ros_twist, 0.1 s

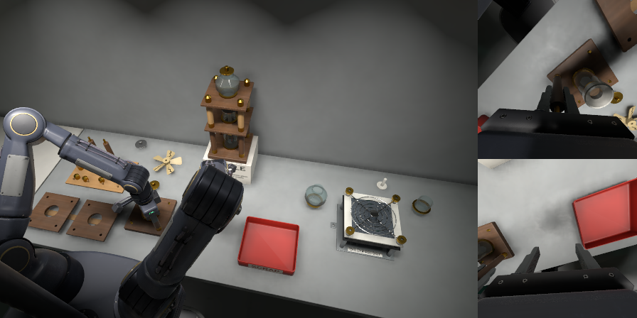R 382 -278 981, 1 0 -100, -23 -97 0, 72. L 355 -34 916, 0 0 -100, 72 69 0, 21. Base. Camera -119 -472 1887, 63 15 -77, 21 -98 -2

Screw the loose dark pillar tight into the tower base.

right_twist: {linear: {x: 0.000, y: 0.000, z: 0.000}, angular: {x: 0.00, y: 0.00, z: 0.00}}
right_gripper: {position: 0.072}
left_twist: {linear: {x: 0.000, y: -0.005, z: -0.005}, angular: {x: 0.00, y: 0.00, z: 0.00}}
left_gripper: {position: 0.034}
cmd_vel: {linear: {x: 0.000, y: 0.000}, angular: {z: 0.00}}
